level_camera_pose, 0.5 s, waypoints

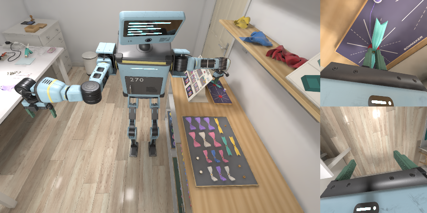R -624 742 645, 0 100 0, 100 0 6, 110. L 642 917 1361, 1 100 0, -84 0 -54, 11. Base. Camera 969, 6 69 72, 100 -8 0
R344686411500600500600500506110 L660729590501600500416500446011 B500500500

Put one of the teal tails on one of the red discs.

L661733590501600500416501446000
